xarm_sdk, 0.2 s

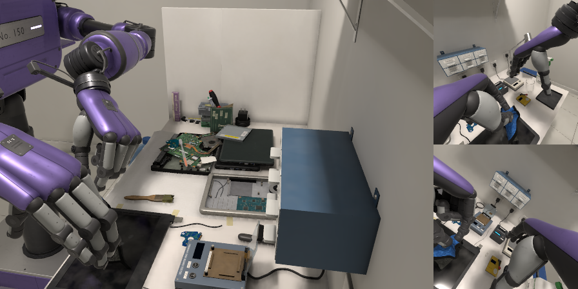R 658 -681 260, -1 0 -100, 100 0 -1, 168, tips 26 -19 216, 37 182 218, 7 183 219, -22 184 213, -49 181 180. L 618 -506 245, -19 -44 -88, -91 41 -1, 0, tips 28 -70 215, 28 -100 217, 11 -79 110, -18 -75 98, -39 -74 89. Camera 1042 -1152 725, -15 88 -46, 99 17 0
right.set_servo_cartesian([658.1, -681.0, 259.7, -179.7, -0.1, 89.9])
right.set_gripper_position(850)
right.move_thumb(26.3, -18.6, 216.2)
right.move_index(36.8, 182.4, 218.3)
right.move_middle(7.0, 183.2, 219.3)
right.move_ring(-21.9, 183.9, 212.8)
right.move_little(-49.0, 180.8, 180.0)
left.set_servo_cartesian([617.9, -506.0, 245.4, -179.2, -28.6, -114.5])
left.set_gripper_position(0)
left.move_thumb(28.0, -70.3, 215.3)
left.move_index(28.2, -99.5, 217.4)
left.move_middle(11.5, -78.6, 109.7)
left.move_ring(-17.8, -75.5, 97.9)
left.move_little(-38.6, -73.5, 88.7)

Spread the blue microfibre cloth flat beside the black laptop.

right.set_servo_cartesian([657.7, -681.9, 259.6, -179.8, -0.1, 89.8])
right.move_thumb(26.1, -18.5, 216.2)
right.move_index(36.9, 182.3, 218.3)
right.move_middle(6.9, 183.1, 219.3)
right.move_ring(-22.0, 183.8, 212.8)
right.move_little(-49.1, 180.7, 180.0)
left.set_servo_cartesian([638.6, -468.7, 277.9, -180.0, -21.5, -115.2])
left.set_gripper_position(2)
left.move_thumb(27.0, -74.8, 214.3)
left.move_index(28.5, -93.7, 215.6)
left.move_middle(11.3, -78.2, 110.1)
left.move_ring(-18.4, -75.2, 98.2)
left.move_little(-37.7, -73.4, 88.7)
